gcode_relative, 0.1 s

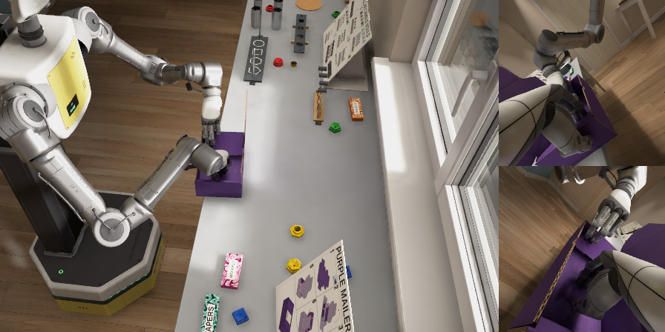R 587 -41 799, 14 2 -99, 3 100 3, 26, tips 15 31 133, 25 72 135, 6 74 135, -11 44 70. L 538 97 844, 15 -18 -97, -8 98 -19, 37, tips 14 -24 133, 26 -79 135, 7 -78 135, -11 -44 68. Base. Camera 785 -1111 2056, -6 67 -74, 99 11 2

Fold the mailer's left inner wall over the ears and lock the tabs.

T1 G91 G1 X0.0 Y0.0 Z0.0 A0.0 B0.0 C0.0 S28.5
T2 G91 G1 X0.1 Y0.2 Z-1.0 A0.8 B0.5 C0.0 S20.7
